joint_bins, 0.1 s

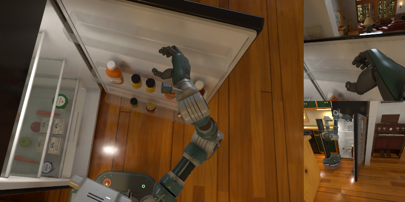R joints 91 36 -18 101 -120 100 -110, 540 -152 1091, 41 66 -63, 91 -31 27, 51, tips 15 14 124, 21 80 125, 4 80 125, -12 80 121, -27 82 109. Torso joints 351. Camera 169 -165 1827, 30 3 -95, 9 -100 0

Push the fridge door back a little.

130 137 124 135 136 126 137 158 128 127 128 128 129 128 128 129 128 128 129 128 128 130 128 129
